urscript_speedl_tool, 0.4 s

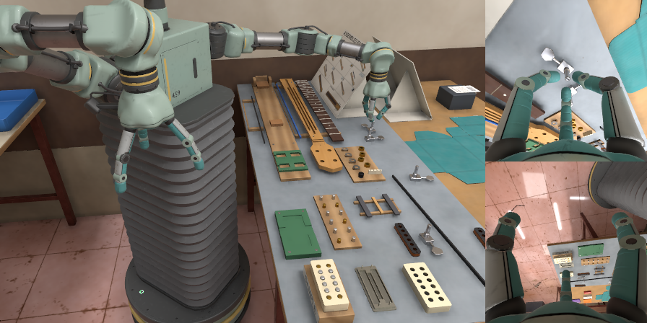R -170 371 570, 0 100 0, 55 0 84, 142, tips 0 -82 147, 71 41 147, -71 41 147. L 491 640 1287, 6 100 0, 100 -6 -3, 23, tips 0 20 147, 17 -10 147, -17 -10 146. Base. Camera 709, -1 55 84, 100 2 0

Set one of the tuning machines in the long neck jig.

speedl(in_tool([0.000, 0.000, 0.000, 0.00, 0.00, 0.00]), a=5) # right
rq_move(0) # right
set_thumb([0.000, 0.000, 0.000]) # right
set_index([0.000, 0.000, 0.000]) # right
set_middle([0.000, 0.000, 0.000]) # right
speedl(in_tool([-0.004, -0.001, 0.021, -0.01, 0.00, -0.01]), a=5) # left
rq_move(213) # left
set_thumb([0.000, 0.000, 0.000]) # left
set_index([0.000, 0.000, 0.000]) # left
set_middle([0.000, 0.000, 0.000]) # left
set_base([0.000, 0.000, 0.000])
